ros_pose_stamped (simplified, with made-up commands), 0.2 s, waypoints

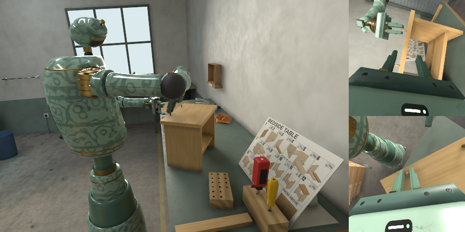R 387 -86 1130, -21 36 -91, 86 51 0, 15. L 397 87 1090, 18 -98 0, 0 0 -100, 50. Base. Camera 73 -1051 1443, 31 89 -32, 93 -35 -7
right_pose: {position: {x: 0.3872, y: -0.0865, z: 1.1301}, orientation: {x: -0.486, y: -0.847, z: -0.108, w: 0.187}}
right_gripper: {position: 0.0149}
left_pose: {position: {x: 0.3970, y: 0.0868, z: 1.0898}, orientation: {x: -0.064, y: 0.704, z: -0.705, w: 0.064}}
left_gripper: {position: 0.0498}
base: {forward: 0.0000, left: 0.0000, turn_left: 0.000}

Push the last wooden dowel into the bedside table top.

right_pose: {position: {x: 0.3863, y: -0.0852, z: 1.1447}, orientation: {x: -0.490, y: -0.845, z: -0.104, w: 0.187}}
left_pose: {position: {x: 0.3960, y: 0.0866, z: 1.0906}, orientation: {x: -0.063, y: 0.704, z: -0.704, w: 0.063}}
base: {forward: 0.0001, left: 0.0001, turn_left: 0.001}
